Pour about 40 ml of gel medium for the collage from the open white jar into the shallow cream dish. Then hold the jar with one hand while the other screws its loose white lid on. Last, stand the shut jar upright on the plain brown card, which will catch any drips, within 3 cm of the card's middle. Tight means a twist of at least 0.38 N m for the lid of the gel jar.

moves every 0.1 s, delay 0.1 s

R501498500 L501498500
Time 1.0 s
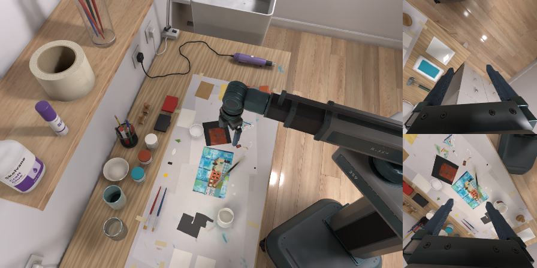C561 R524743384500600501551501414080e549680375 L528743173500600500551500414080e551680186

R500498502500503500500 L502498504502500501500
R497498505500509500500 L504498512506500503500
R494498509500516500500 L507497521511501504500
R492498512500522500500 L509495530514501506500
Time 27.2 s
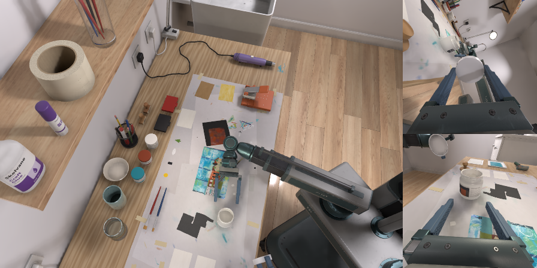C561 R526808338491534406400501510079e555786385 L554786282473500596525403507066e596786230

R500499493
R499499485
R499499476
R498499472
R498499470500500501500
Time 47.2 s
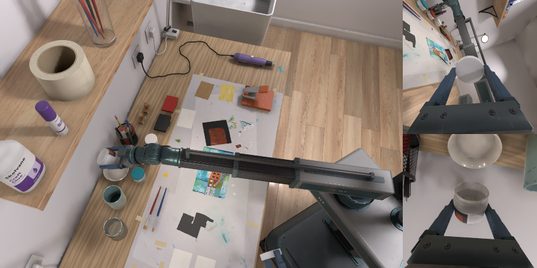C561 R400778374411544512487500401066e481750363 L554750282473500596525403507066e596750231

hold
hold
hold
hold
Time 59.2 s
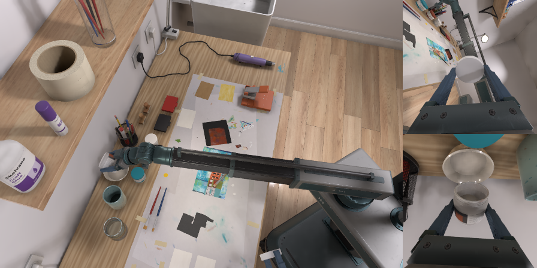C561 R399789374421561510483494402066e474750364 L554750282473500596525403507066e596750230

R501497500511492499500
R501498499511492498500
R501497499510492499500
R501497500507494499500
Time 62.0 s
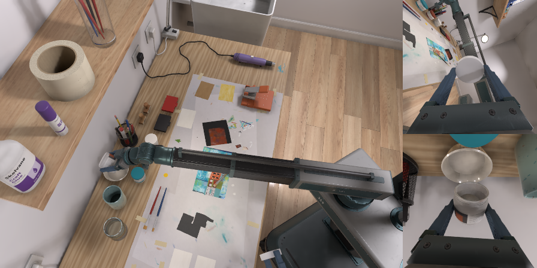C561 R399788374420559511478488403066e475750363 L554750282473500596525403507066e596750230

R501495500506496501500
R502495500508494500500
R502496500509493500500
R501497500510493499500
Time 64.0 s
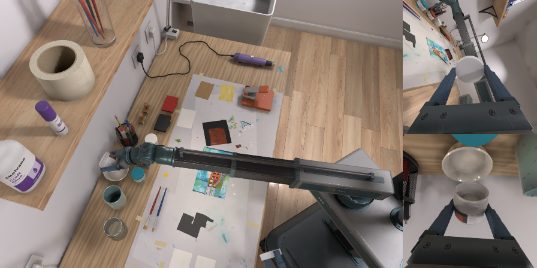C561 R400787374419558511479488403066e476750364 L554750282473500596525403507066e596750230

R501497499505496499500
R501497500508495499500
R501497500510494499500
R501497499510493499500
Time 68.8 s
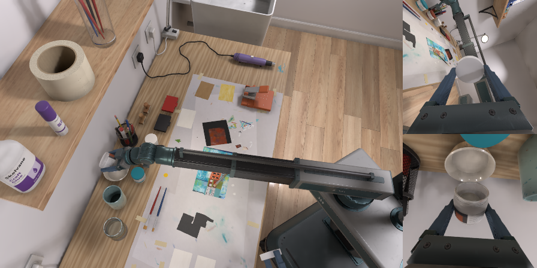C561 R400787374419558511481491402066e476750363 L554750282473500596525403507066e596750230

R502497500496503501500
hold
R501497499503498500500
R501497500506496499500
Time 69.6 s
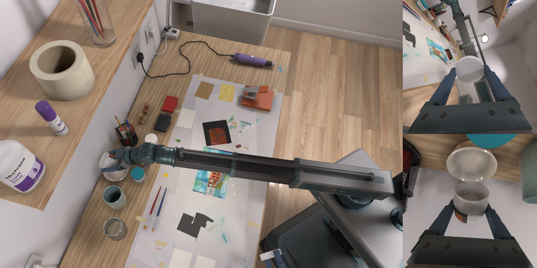C561 R400787374419558511488502401066e476750364 L554750282473500596525403507066e596750230

R501498499509494499500
R501498500507495499500
hold
R502497500
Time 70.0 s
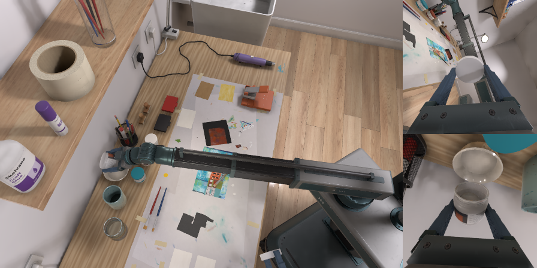C561 R400787374419558511495512401066e476750364 L554750282473500596525403507066e596750230

R502497499498502501500
R501497499495504501500
R501497499492506501500
R501497500490507501500
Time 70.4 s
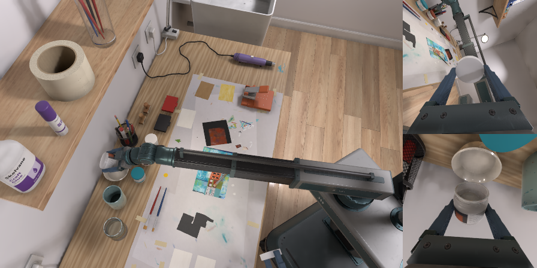C561 R400787374419558511490505401066e476750363 L554750282473500596525403507066e596750230

R502497500490507501500
R501497500490507501500
R501497500491506501500
R501497500493505501500
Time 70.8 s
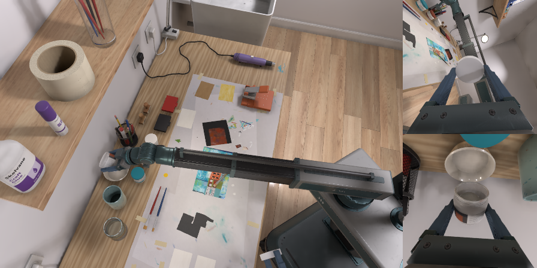C561 R400787374419558511481491402066e476750363 L554750282473500596525403507066e596750230

hold
hold
R501497499502498500500
R501497499505496499500
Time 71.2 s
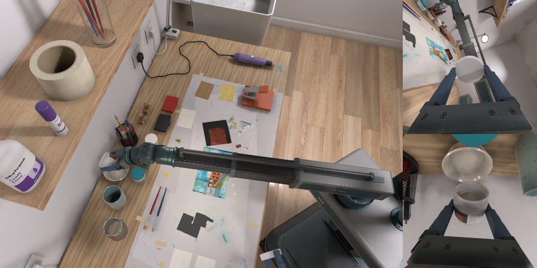C561 R400787374419558510479489403066e476750364 L554750282473500596525403507066e596750230

R502497500508494499500
R502497500510493499500
R501497500510493499500
R501498500510493499500
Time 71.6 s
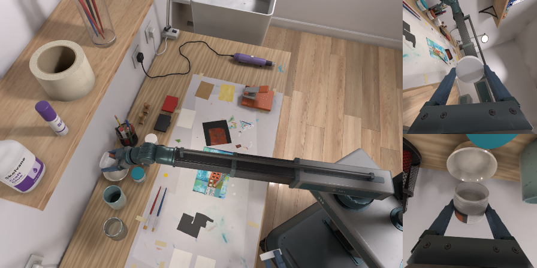C561 R400787374419558510488502401066e476750364 L554750282473500596525403507066e596750230

R501498499509494499500
R501497500507495499500
hold
hold
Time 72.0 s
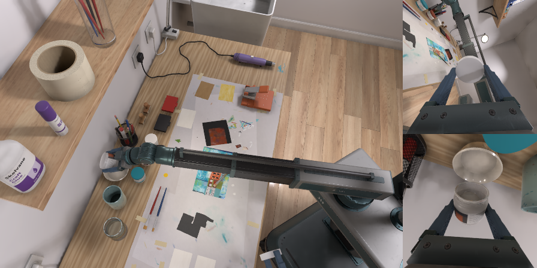C561 R400787374419558510495512401066e476750364 L554750282473500596525403507066e596750230

R502497499498502500500
R502497499495504501500
R501497499492506501500
R501497500491507501500
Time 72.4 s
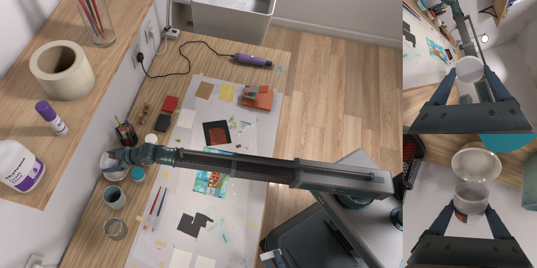C561 R400787374419558511490505401066e476750363 L554750282473500596525403507066e596750230

R501497500490507501500
R501497499490507501500
R501497500491506501500
R502497500493505501500
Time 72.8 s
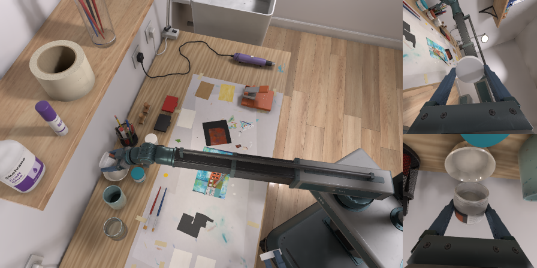C561 R400787374419558511481491402066e476750363 L554750282473500596525403507066e596750230

R502497500
hold
R501497499502498500500
R501497500505496499500
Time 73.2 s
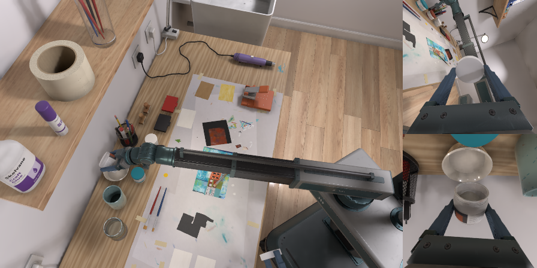C561 R400787374419558511479489403066e476750363 L554750282473500596525403507066e596750230

R501497500508494499500
R501497500510493499500
R501497500510493499500
R501498500510493499500
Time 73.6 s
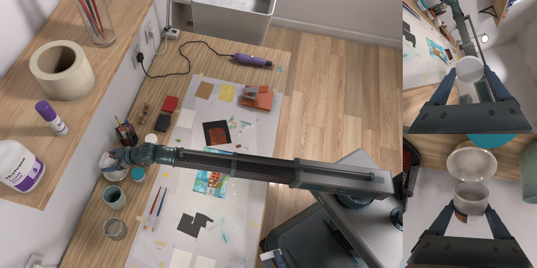C561 R400787374419558510488502401066e476750364 L554750282473500596525403507066e596750230

R501498499509494499500
R502497499507495499500
hold
hold
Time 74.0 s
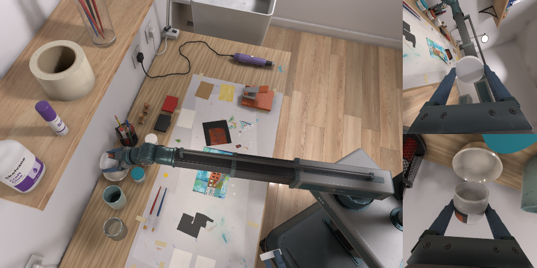C561 R400787374419558510495512401066e476750363 L554750282473500596525403507066e596750230

R501497500498502500500
R501497500495504501500
R501497500492506501500
R501497500491506501500
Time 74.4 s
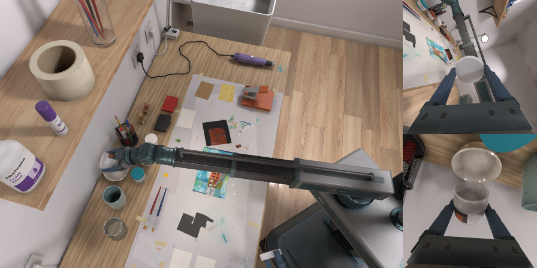C561 R400787374419558511490505401066e476750363 L554750282473500596525403507066e596750230

R501497500494504501500
hold
hold
hold
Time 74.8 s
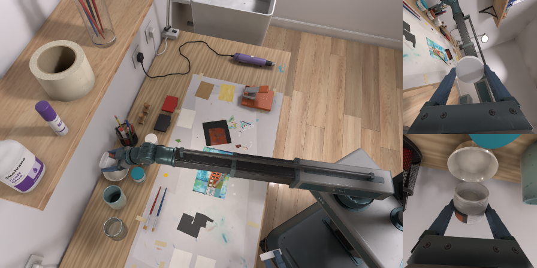C561 R400787374419558511487500401066e476750364 L554750282473500596525403507066e596750230

hold
hold
hold
hold
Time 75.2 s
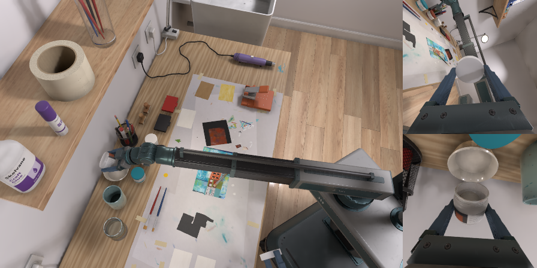C561 R400787374419558511487500401066e476750364 L554750282473500596525403507066e596750230

hold
hold
hold
R501497499496503501500
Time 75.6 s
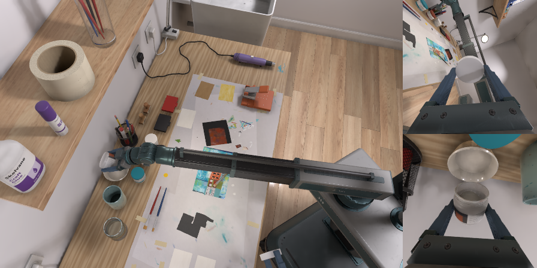C561 R400787374419558511487500401066e476750364 L554750282473500596525403507066e596750230

R501496500492506502500
R501493500492506503500
R502491500493505504500
R502490500496503505500
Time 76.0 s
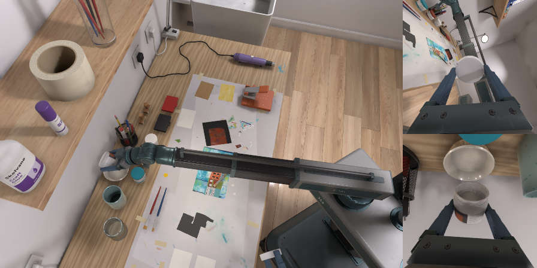C561 R400785374418555511480489403066e477750363 L554750282473500596525403507066e596750230

R501489500500501505500
R501488500504498505500
R501488499506496504500
R502489500509495503500
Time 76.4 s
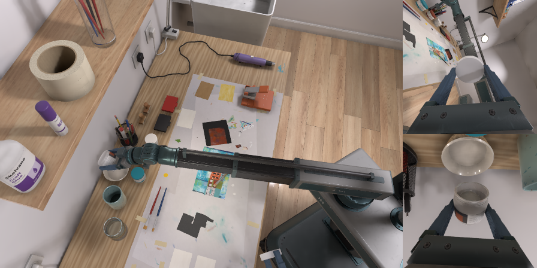C561 R400782374414550511482491402066e479750363 L554750282473500596525403507066e596750230

R502490500511495503500
R502492500511494502500
R501494499511494500500
R501496500510495500500
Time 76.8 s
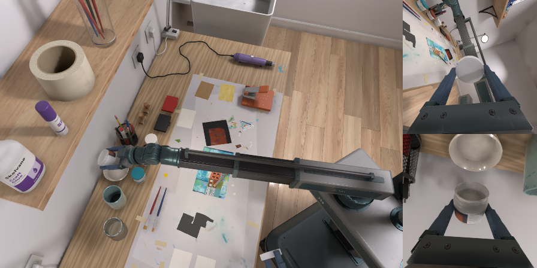C561 R400780374412546512490506401066e481750363 L554750282473500596525403507066e596750230

R501497499508496500500
hold
hold
R502497500497502500500
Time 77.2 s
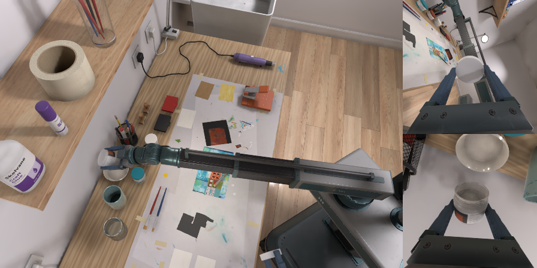C561 R400779374412546512494513401066e481750363 L554750282473500596525403507066e596750230

R502497500494503501500
R501497500492504501500
R501497500490505501500
R501497500489506502500
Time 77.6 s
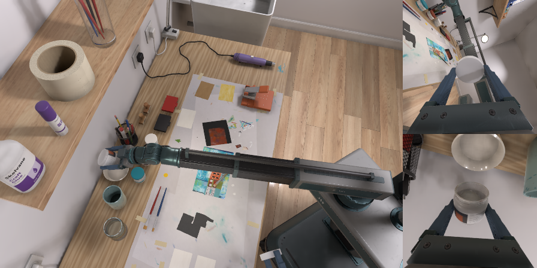C561 R400779374412546512488502401066e481750363 L554750282473500596525403507066e596750230

R501497500489506502500
R501497499491505501500
R501498499492504501500
hold
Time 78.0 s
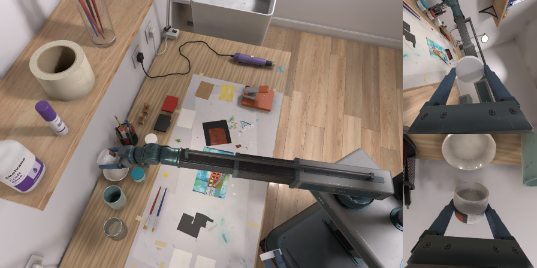C561 R400779374412546512481488403066e481750363 L554750282473500596525403507066e596750230

hold
R502497500503499500500
R502497500506497499500
R501497499509495499500
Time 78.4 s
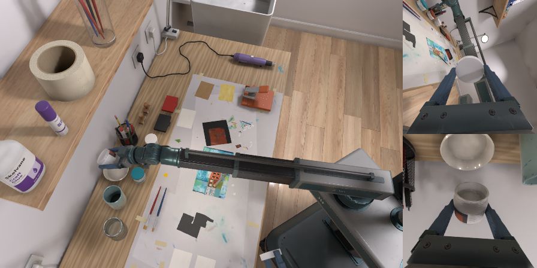C561 R400779374412546512482491402066e481750363 L554750282473500596525403507066e596750230

R501497500510495499500
R501497500511494499500
R502497500511494499500
R501498500510495499500
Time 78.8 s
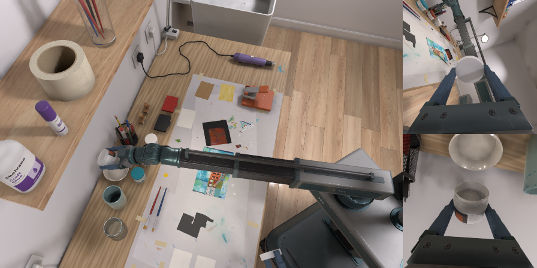C561 R400779374412546511490506401066e481750363 L554750282473500596525403507066e596750230

R501498500507496499500
R501498499504498499500
hold
R502497499498502501500
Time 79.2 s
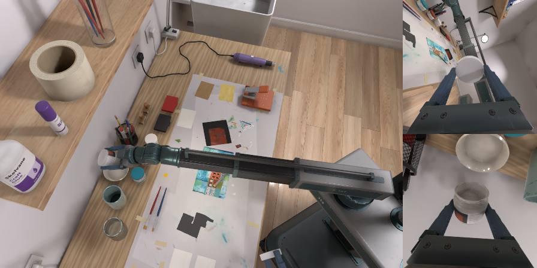C561 R400780374412546512494513401066e480750363 L554750282473500596525403507066e596750230

R501497500494503501500
R501497500491504501500
R501497500490505502500
R502497499489506502500
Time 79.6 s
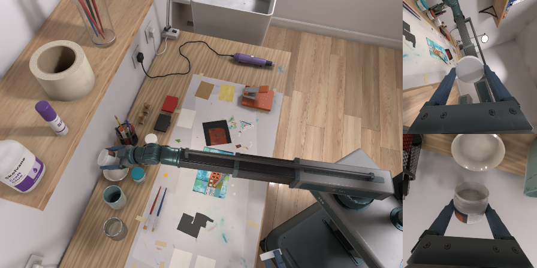C561 R400779374412546512488502401066e481750363 L554750282473500596525403507066e596750230

R501497499489506502500
R501497500491505501500
R501497500493504501500
R502497500496502501500
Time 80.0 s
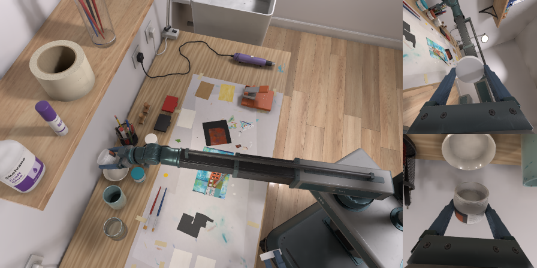C561 R400779374412546512481488403066e481750363 L554750282473500596525403507066e596750230

hold
R501498500502499500500
R501498500506497499500
R501498499509495499500
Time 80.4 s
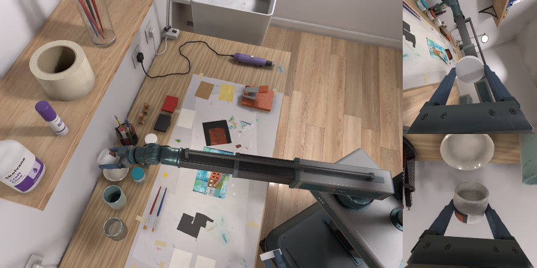C561 R400779374412546512482491402066e481750363 L554750282473500596525403507066e596750230

R501497499510494499500
R501497500511494499500
R502497500511495499500
R502497500510495499500
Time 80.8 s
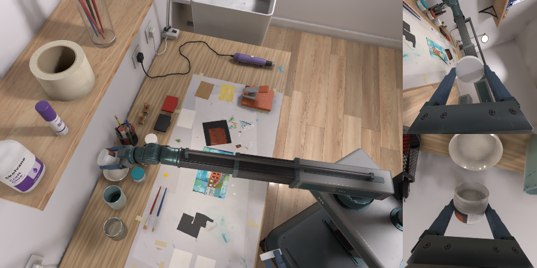C561 R400779374412546512490506401066e481750363 L554750282473500596525403507066e596750230

R501497499507496499500
R501498500504498499500
hold
R501497500498501500500
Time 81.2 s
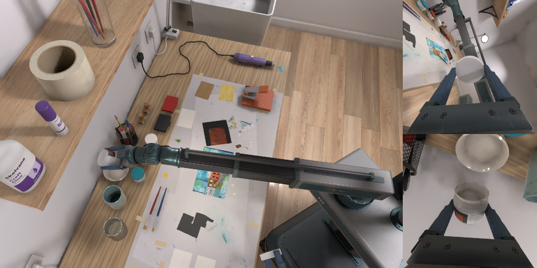C561 R400780374412546512494513401066e481750363 L554750282473500596525403507066e596750230

R501497500494503501500
R501497500491505501500
R502497499490505502500
R502497499494503501500
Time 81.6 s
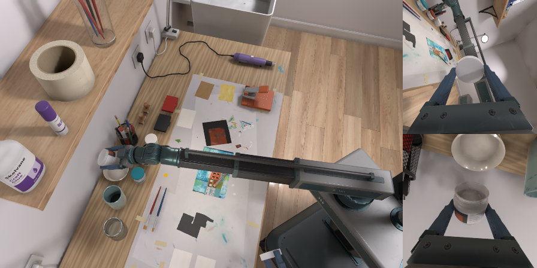C561 R400779374412546512488502401066e481750363 L554750282473500596525403507066e596750230

hold
hold
hold
hold
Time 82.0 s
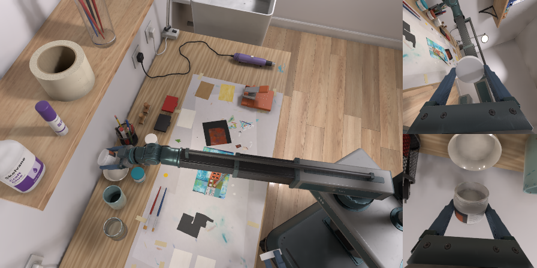C561 R400779374412546512487500401066e481750363 L554750282473500596525403507066e596750230

hold
hold
R501497500495503501500
R501497500491505501500
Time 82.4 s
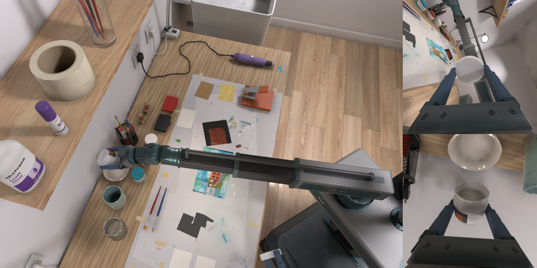C561 R400779374412546512486498401066e481750363 L554750282473500596525403507066e596750230

R501497499490505501500
R501497499492504501500
hold
hold
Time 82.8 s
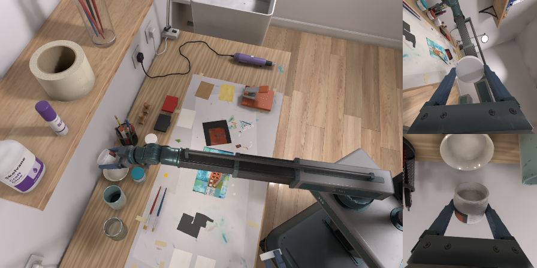C561 R400779374412546512480487403066e481750363 L554750282473500596525403507066e596750230

R501497500503499500500
R502497500506497499500
R502497500508495499500
R501497500510494499500
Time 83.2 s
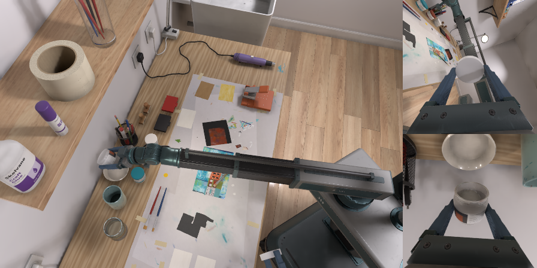C561 R400779374412546512484494401066e481750363 L554750282473500596525403507066e596750230

R501497500511494499500
R501498499511495499500
R502498499510496499500
R501497500508496499500
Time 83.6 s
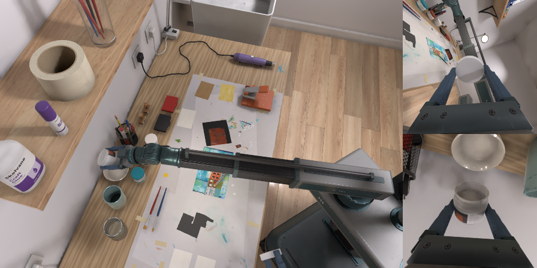C561 R400779374412546512491510401066e481750363 L554750282473500596525403507066e596750230

R501497500
hold
R502498499497501500500
R502497499494503501500
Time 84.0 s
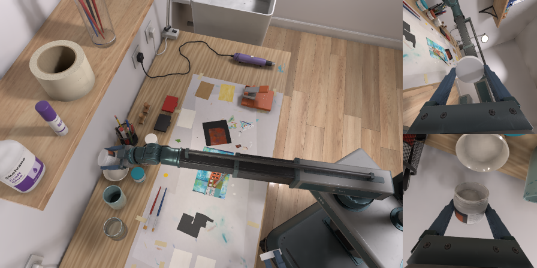C561 R400779374412546511493512401066e481750363 L554750282473500596525403507066e596750230

R501497500492505501500
R501497500490506501500
R501497500489506502500
R501497500489505502500
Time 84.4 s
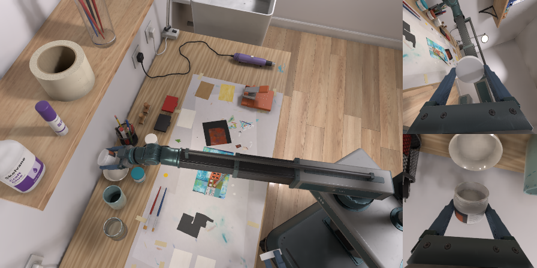C561 R400779374412546512485498401066e481750363 L554750282473500596525403507066e596750230

R501497500491505501500
R501498500493504501500
R502497499496502501500
hold
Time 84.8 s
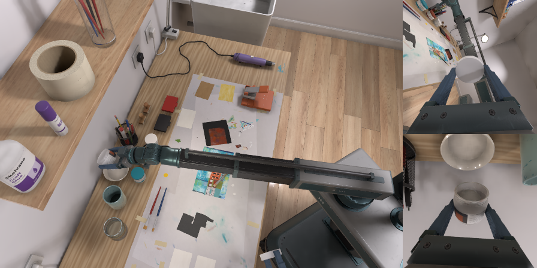C561 R400779374412546512480487403066e481750363 L554750282473500596525403507066e596750230

R501497500502499500500
R501498500506497499500
R501498500509495499500
R502497499510494499500
